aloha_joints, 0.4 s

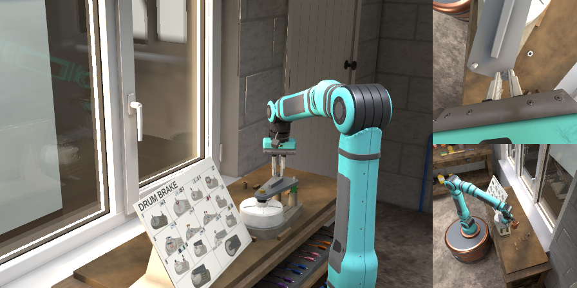R joints 40 -3 112 0 70 17, 483 -357 872, 0 0 -100, 84 54 0, 16. Base. Camera -387 1252 1564, 55 -78 -31, -82 -58 1
[0.703, -0.046, 1.955, 0.002, 1.230, 0.300, 0.15, 0.000, 0.000, 0.000]

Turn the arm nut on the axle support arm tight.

[0.704, -0.045, 1.954, 0.001, 1.230, 1.380, 0.00, 0.000, 0.000, 0.000]
